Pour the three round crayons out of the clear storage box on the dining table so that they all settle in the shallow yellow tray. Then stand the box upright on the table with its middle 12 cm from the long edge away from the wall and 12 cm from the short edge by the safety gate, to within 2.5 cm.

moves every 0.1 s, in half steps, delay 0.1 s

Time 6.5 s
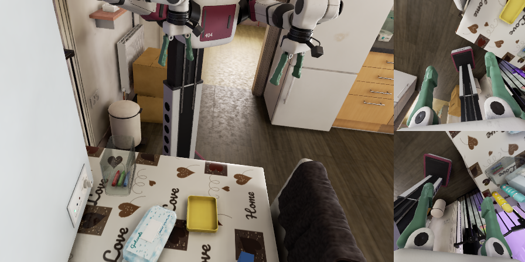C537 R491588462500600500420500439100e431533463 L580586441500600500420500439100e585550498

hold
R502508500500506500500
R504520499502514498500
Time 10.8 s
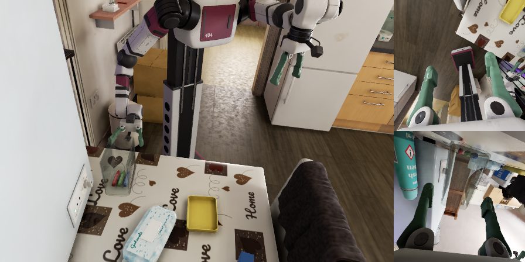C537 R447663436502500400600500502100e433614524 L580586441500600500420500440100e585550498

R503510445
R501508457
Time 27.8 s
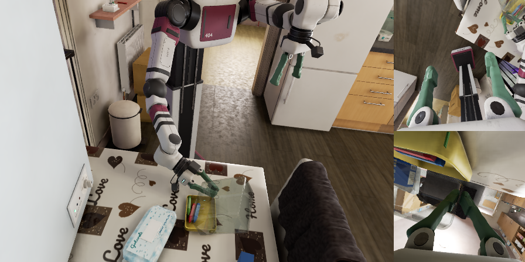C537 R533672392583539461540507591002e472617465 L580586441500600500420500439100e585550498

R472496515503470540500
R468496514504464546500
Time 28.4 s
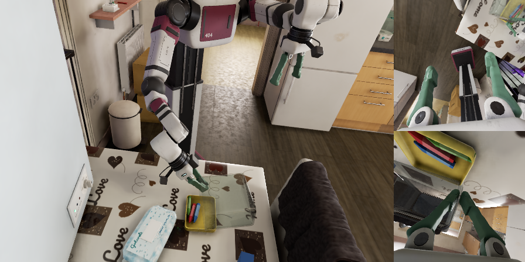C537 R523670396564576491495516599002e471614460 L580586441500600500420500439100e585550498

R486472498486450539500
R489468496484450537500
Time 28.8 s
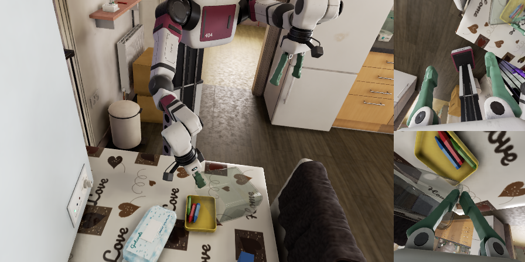C537 R519664395540592502455518588002e479609454 L580586441500600500420500439100e585550498

R507464493475448529500
R513466492472448527500
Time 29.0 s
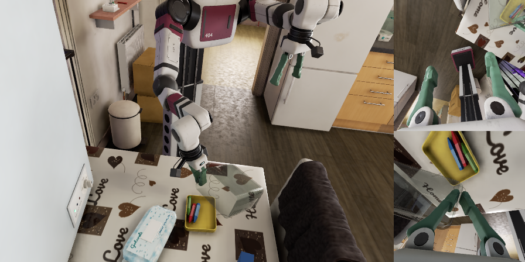C537 R519660394529596499437519575002e482608453 L580586441500600500420500439100e585550498

R517468493470450524500
R519468495467450520500
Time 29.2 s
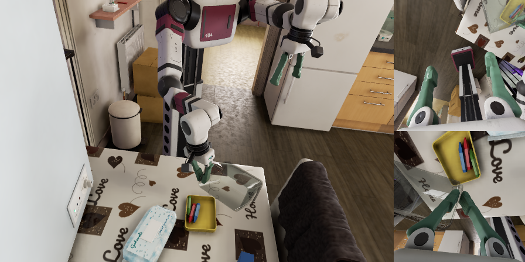C537 R521657393519598493422519559002e487608453 L580586441500600500420500439100e585550498

R522472498465452518500
R524474500464452514500
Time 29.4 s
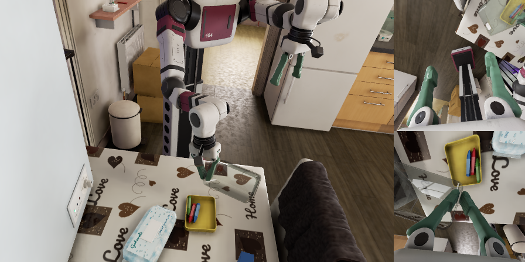C537 R523653392514598484411519541002e490610456 L580586441500600500420500439100e585550498

R527476503459454511500
R528478507455458510500
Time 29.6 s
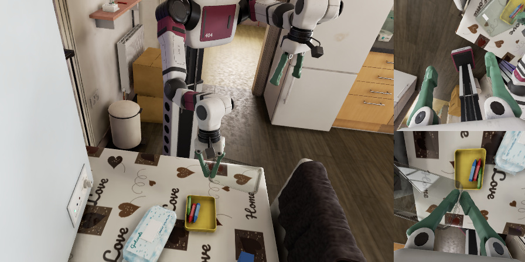C537 R525651392512596476405519526002e492613459 L580586441500600500420500439100e585550498

R527482514452462506500
R525488516450462503500
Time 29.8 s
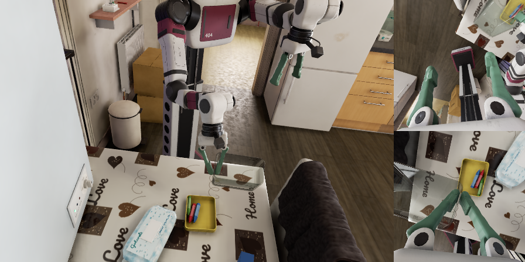C537 R529648393514590458401517502002e493618465 L580586441500600500420500439100e585550498

R525494518451460498500
R525500518454458494500
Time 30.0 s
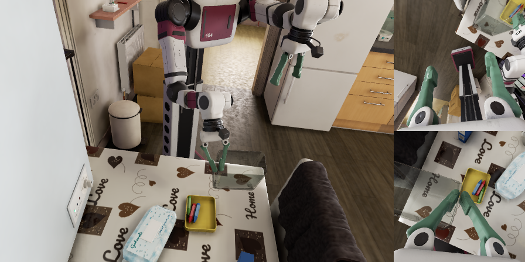C537 R532647395521580444402515485002e493623474 L580586441500600500420500439100e585550498

R528510520458454489500
R526518520461454488500
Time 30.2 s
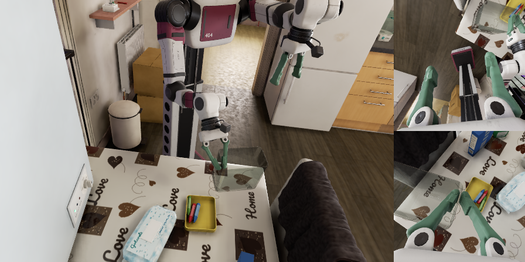C537 R535648397533569436407513466002e490627482 L580586441500600500420500439100e585550498

R519524515476468492500
R512524508491482495500
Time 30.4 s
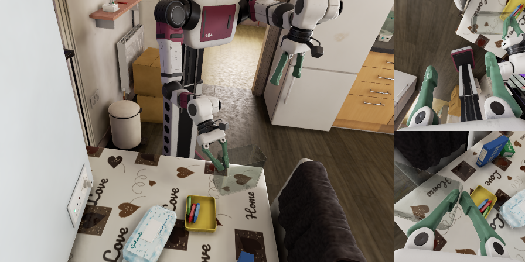C537 R537650399546559433414511451002e486630489 L580586441500600500420500440100e585550498

R507518503
R502508500
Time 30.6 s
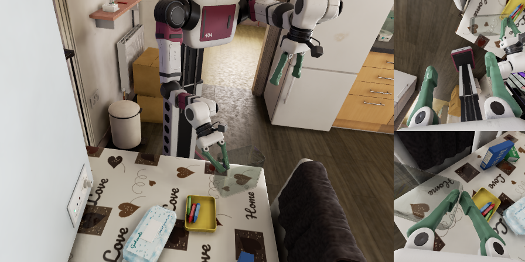C537 R538653400550557434416510446002e485630490 L580586441500600500420500440100e585550498

R500502500
hold
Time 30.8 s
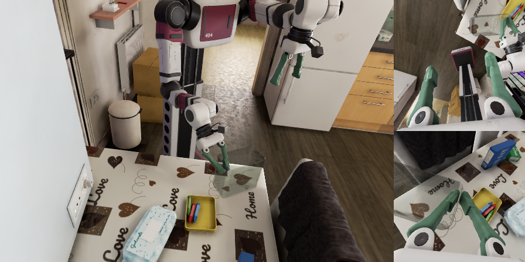C537 R538653400550557435417511446002e485630490 L580586441500600500420500439100e585550498

hold
R500502500502498500526
hold
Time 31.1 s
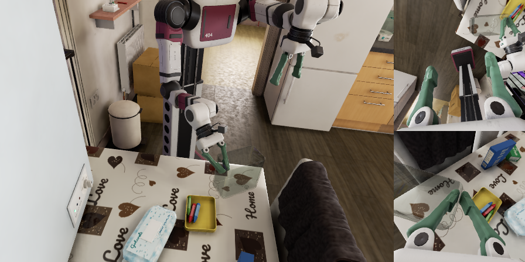C537 R538653400550557435417511446002e485630490 L580586441500600500420500439100e585550498

R500500500500500500500
hold
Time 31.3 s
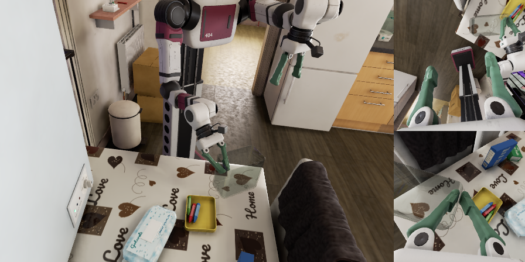C537 R538653400550558435417511445002e484630490 L580586441500600500420500439100e585550498

hold
hold
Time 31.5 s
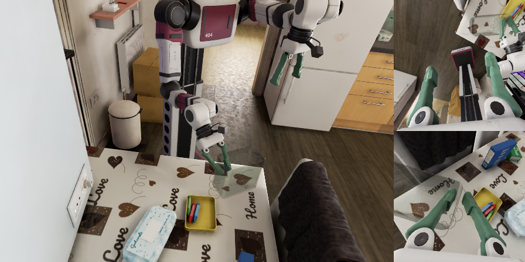C537 R538653400550558435417511446018e484630490 L580586441500600500420500439100e585550498

hold
hold
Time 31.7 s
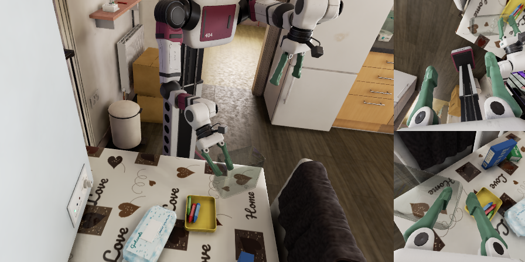C537 R538653400550558435417511446032e484630490 L580586441500600500420500439100e585550498

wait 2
R497492505
R493484509
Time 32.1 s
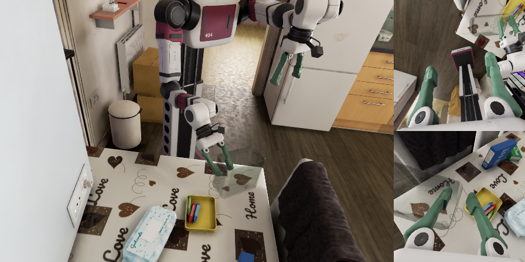C537 R538653400550558435417511446032e484630490 L580586441500600500420500439100e585550498

R489470516
R484456523
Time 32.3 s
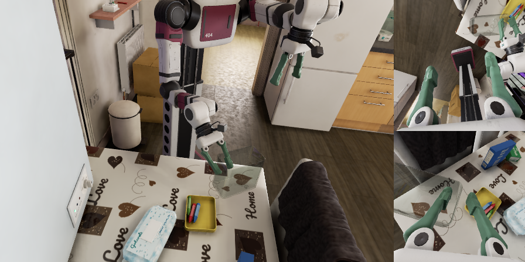C537 R538652401550558435417511446032e484630490 L580586441500600500420500439100e585550498

R478444528
R477438530
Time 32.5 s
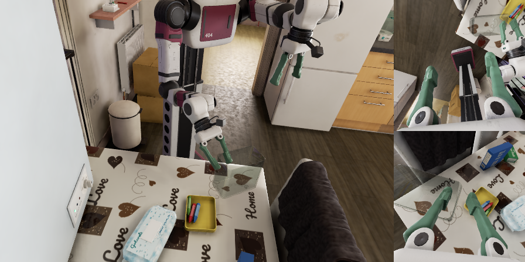C537 R536647403550558435417511446032e482631492 L580586441500600500420500439100e585550498

R480446526
R485460519
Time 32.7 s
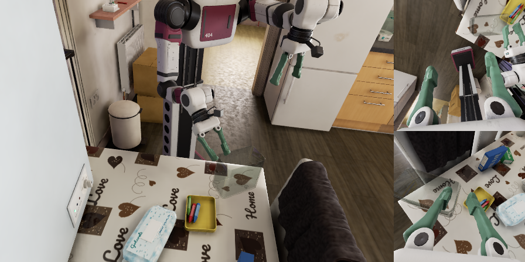C537 R534642406550558435417511446032e481631493 L580586441500600500420500439100e585550498

R492478510
R497490505
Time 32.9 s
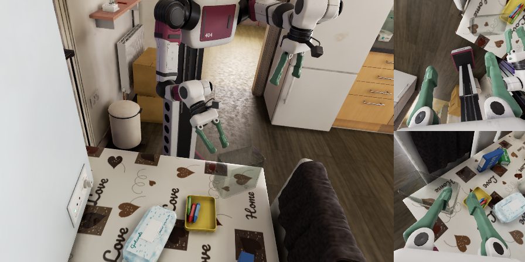C537 R532635409550557435417511446032e479631493 L580586441500600500420500440100e585550498

hold
hold
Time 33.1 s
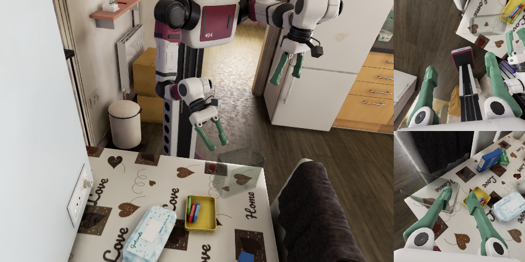C537 R531634409550558435417511446032e479631493 L580586441500600500420500439100e585550498

hold
hold
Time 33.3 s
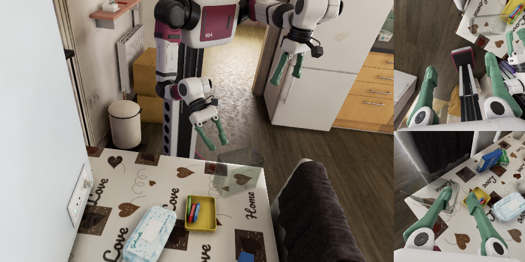C537 R531634409550558435417511446032e479631493 L580586441500600500420500439100e585550498

hold
hold
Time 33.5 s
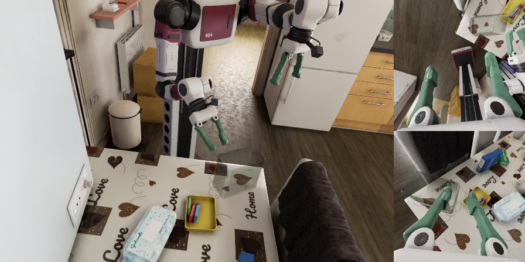C537 R531634409550558435417511446032e479631493 L580586441500600500420500439100e585550498

hold
hold
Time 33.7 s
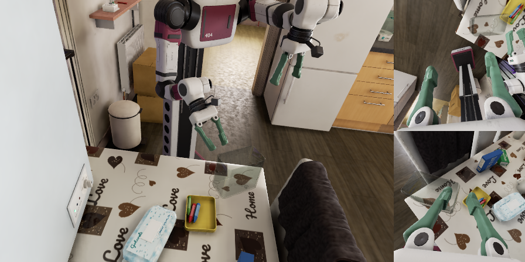C537 R531634409550558435417511446032e479631493 L580586441500600500420500439100e585550498

hold
hold
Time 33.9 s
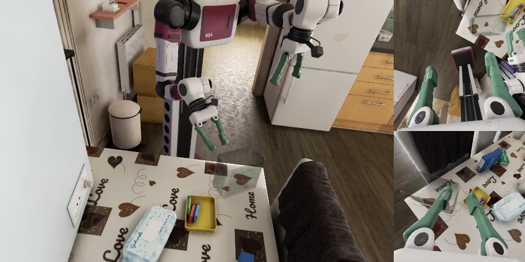C537 R531634409550558435417511446032e479631493 L580586441500600500420500439100e585550498

done
